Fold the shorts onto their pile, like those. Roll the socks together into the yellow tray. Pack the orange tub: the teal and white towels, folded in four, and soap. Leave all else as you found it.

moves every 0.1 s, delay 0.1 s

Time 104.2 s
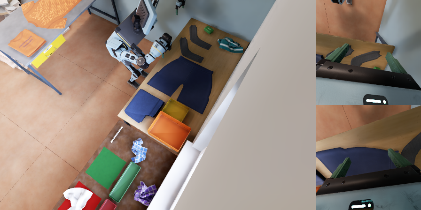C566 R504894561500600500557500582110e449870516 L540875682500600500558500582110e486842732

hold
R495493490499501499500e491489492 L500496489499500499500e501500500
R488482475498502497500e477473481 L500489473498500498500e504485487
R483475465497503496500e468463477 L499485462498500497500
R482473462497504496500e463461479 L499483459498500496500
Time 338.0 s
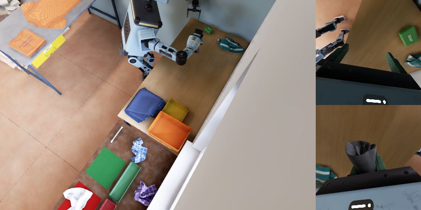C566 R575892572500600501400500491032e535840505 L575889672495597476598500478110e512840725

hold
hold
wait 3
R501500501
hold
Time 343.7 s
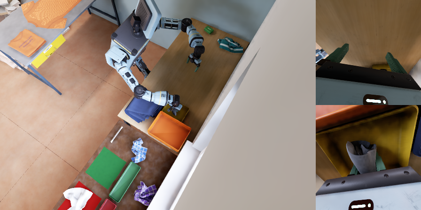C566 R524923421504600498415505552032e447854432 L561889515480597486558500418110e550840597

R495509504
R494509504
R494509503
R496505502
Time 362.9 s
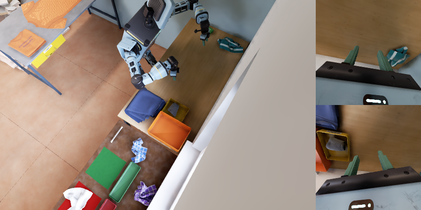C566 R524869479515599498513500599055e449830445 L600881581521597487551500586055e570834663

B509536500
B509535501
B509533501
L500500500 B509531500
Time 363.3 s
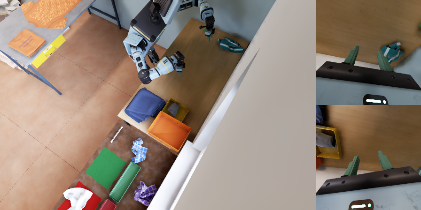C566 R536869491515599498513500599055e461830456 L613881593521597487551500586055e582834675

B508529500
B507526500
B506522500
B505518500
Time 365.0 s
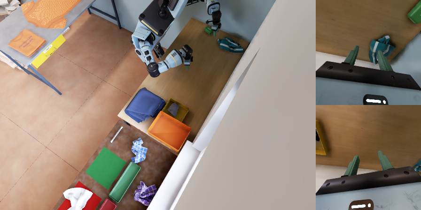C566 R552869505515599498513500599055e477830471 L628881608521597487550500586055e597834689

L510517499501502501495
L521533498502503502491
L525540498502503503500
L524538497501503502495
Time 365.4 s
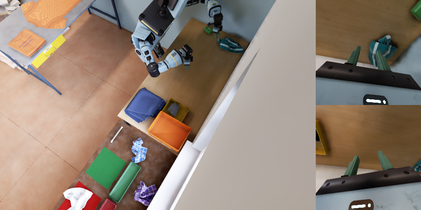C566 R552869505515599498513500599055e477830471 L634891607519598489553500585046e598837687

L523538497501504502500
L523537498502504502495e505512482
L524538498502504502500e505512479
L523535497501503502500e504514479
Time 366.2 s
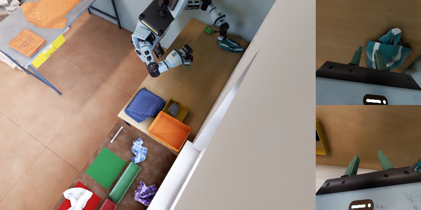C566 R552869505515599498513500599055e477830471 L649915605512599491560500580036e602847674

hold
hold
L500499499
hold
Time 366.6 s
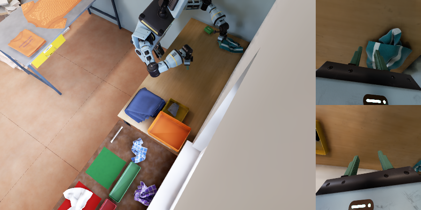C566 R552869505515599498513500599055e477830471 L649915605512599491560500580036e602847674

hold
hold
L501509499502499500500
L502518499503499501500
L502522499503500501500
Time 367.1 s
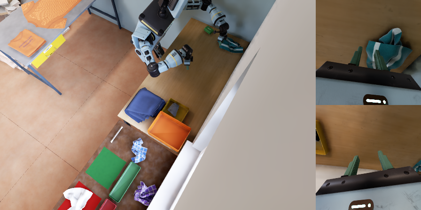C566 R552869505515599498513500599055e477830471 L650917605512599492559499581036e602848673

L502521499503500500500
L502521499503500500500
L502519499503499500500
L501512499
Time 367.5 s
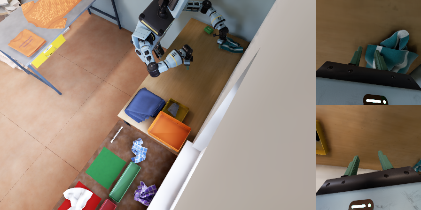C566 R552869505515599498513500599055e477830471 L651926604511599497559496581036e602852668

L500504500501500500500
hold
hold
hold
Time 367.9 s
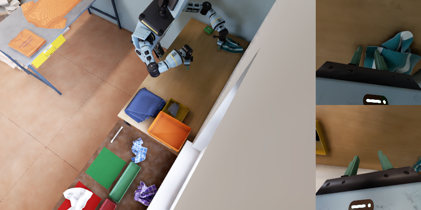C566 R552869505515599498513500599055e477830471 L651929604511599499559495581036e602853666

L500501500
L501502500
L501503500500501500500
L500503500
L500503500
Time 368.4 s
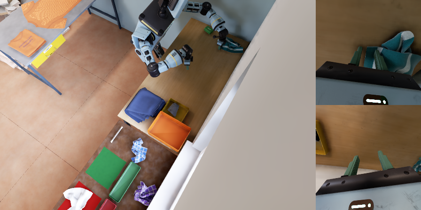C566 R552869505515599498513500599055e477830471 L651930604511599498559495580036e602854665

hold
L500502500
hold
L500503500
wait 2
L500502500499500501496
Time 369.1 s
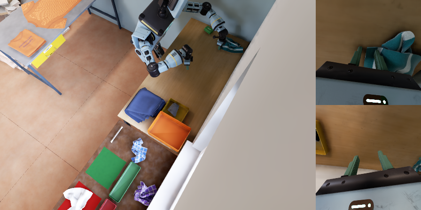C566 R552869505515599498513500599055e477830471 L651930604511599499559494580036e602854665

hold
L500503500500500500496
hold
L500503500500500500496
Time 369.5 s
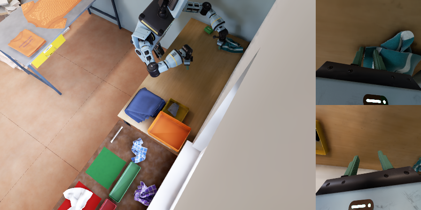C566 R552869505515599498513500599055e477830471 L651930604511599499559494580029e602854665

L500502500500500500500
L500502499501500500494
L500503499
L499503500500499500496
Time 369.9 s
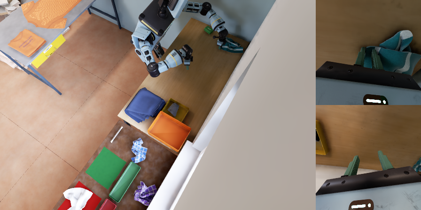C566 R552869505515599498513500599055e477830471 L651930604512599500559493580020e602854665

hold
L500503501500500500494
L500503501501500500500
L500503501501500500496
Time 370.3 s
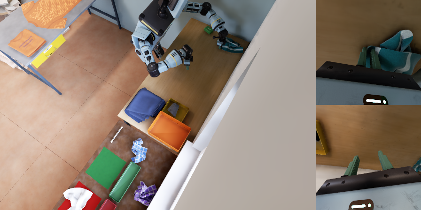C566 R552869505515599498513500599055e477830471 L651930604512599500559493580013e602854665

hold
L499503501501500500497
hold
L499504501501500500500
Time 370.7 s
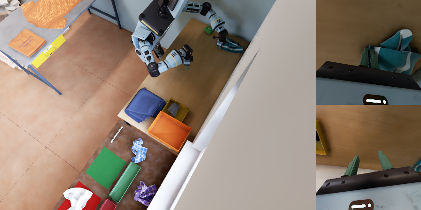C566 R552869505515599498513500599055e477830471 L651930604513599501559491580005e602854664

hold
L499503501501500500500
L499503501500500500490
hold
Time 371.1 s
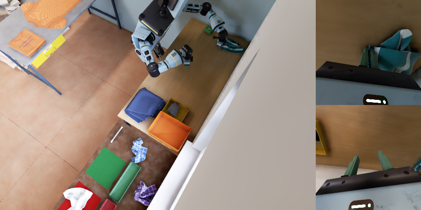C566 R552869505515599498513500599055e477830471 L651930604514599502559490580003e602854664

hold
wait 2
R498503503501497498500 L497492498499502501500
R495505505501493496500 L494481496498504502500
R493505506501492495500 L494474495498505502500
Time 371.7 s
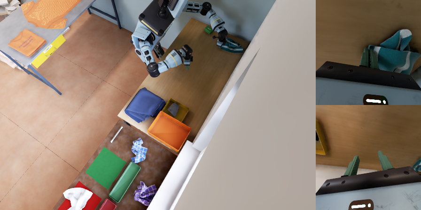C566 R552869506516599499511499599055e476831470 L651929603514599501560491580003e602853665

R493506506501492495500 L495473495497505502500
R494506506502492495500 L495473495497505502500
R494506506502493495500 L495474495497505502500
R494506506501493495500 L495473494497505502500
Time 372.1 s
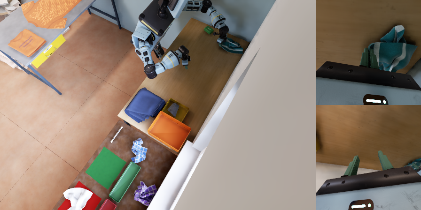C566 R549872508523597503499497600055e470834469 L648917602511599496566496575003e602849669

R494506506501492495500 L493473495498506502500
R493506507502492495500 L487466492498509501500e501484505
R493506506502492495500 L481460488498513500500e500481506
R493505506501492495500 L478458487498514500500e500482504
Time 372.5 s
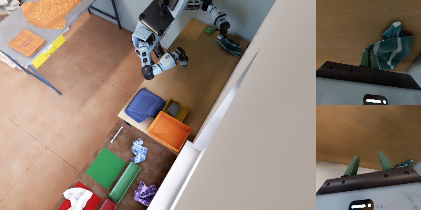C566 R546875511530595508487496599055e464837468 L644904599508599491573500568003e603844671

R494505507501493495500 L478457487498514500500e499483504
R494506507502493496500 L478458487498515499500e500484500
R494505506502492496500 L478457486498515499500e500483497
R493506506502492495500 L477458487498514500500e500484496
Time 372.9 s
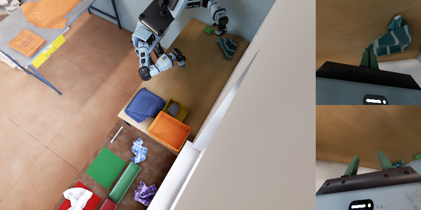C566 R543877514536592514475495597055e458839467 L635885593508599486586500550003e602836673

R493506506501492495500 L478458487498514500500e499483496
R493506507501492495500 L478458487498514499500
R494505507502493495500 L477457487498514499500
R493506506502493495500 L474462487498513500500
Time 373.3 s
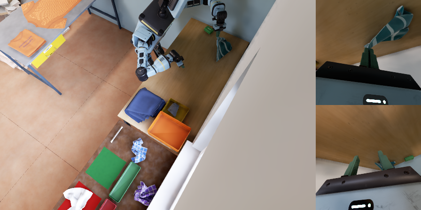C566 R540879517541589520463496593055e451841467 L625866588506598482595500531003e602828671

R493505506501492495500 L473464487497511500500
R493505507501492495500 L472466488497510500500
R493505507502492495500 L471466488497510500500
R493506506502493495500 L471466488496509500500e498484492
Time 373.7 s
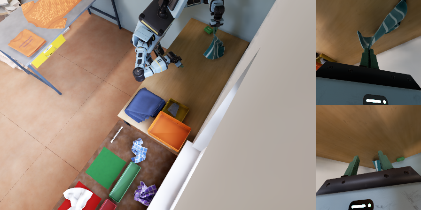C566 R537882520545585527452497588055e445842468 L613849583503597478599500513003e602822667

R493506506501493495500 L471466488497509500500e496482492
R492505506501492495500 L471466488497510500500e496482488
R493504506502493496500 L473468488497510500500e496485489
R496503504501496498500 L484481493498506500500
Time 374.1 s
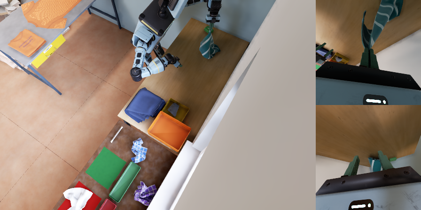C566 R534884523547581535442500581055e439843469 L600834578499596473600500499003e600814662

L495494498
R501500500
hold
hold
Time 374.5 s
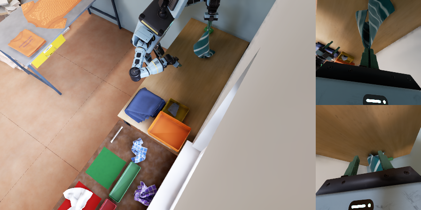C566 R533885524548580537439500579055e438844469 L595829576498596471600500493003e599812660

hold
R499500500
hold
hold
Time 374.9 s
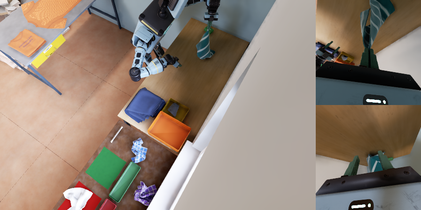C566 R533885524548580537439500579055e438844469 L595829576498596471600500494003e599812660

hold
hold
hold
hold
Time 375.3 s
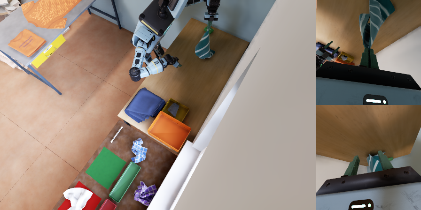C566 R533885524548580537439500579055e438844469 L595829576498596471600500494003e599812661

hold
hold
hold
hold
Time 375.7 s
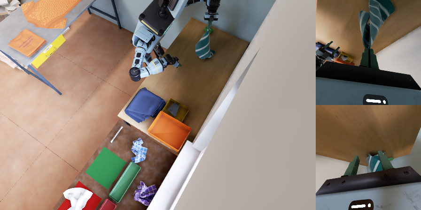C566 R533885524548580537439500579055e438844469 L595829576498596471600500494003e599812661

hold
hold
hold
hold
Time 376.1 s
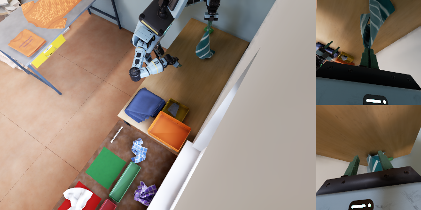C566 R533885524548580537439500579055e438844469 L595829576498596471600500494003e599812661

hold
hold
hold
hold
